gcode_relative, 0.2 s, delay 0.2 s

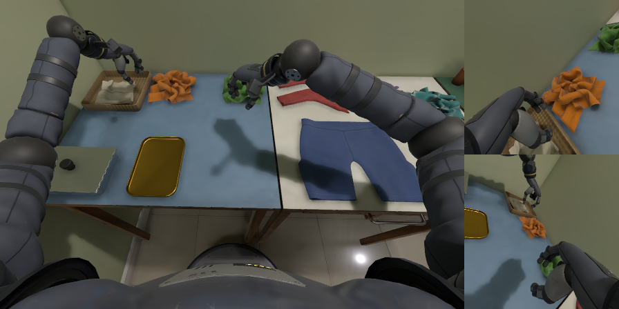R 561 -29 131, 13 11 -99, 73 67 17, 40, tips 15 19 124, 23 74 125, 6 74 125, -10 40 66, -21 39 60. L 718 346 104, 7 -2 -100, -95 29 -8, 38, tips 15 -20 124, 24 -73 125, 6 -73 125, -10 -40 66, -22 -39 59. Base. Head 0 57. Camera 120 0 515, 54 0 -84, 0 -100 0

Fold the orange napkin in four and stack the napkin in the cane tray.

T1 G91 G1 X20.4 Y26.2 Z-4.0 A1.3 B-1.1 C-0.4 S40.5
T2 G91 G1 X0.1 Y-5.4 Z-3.3 A0.5 B0.4 C-1.8 S38.2
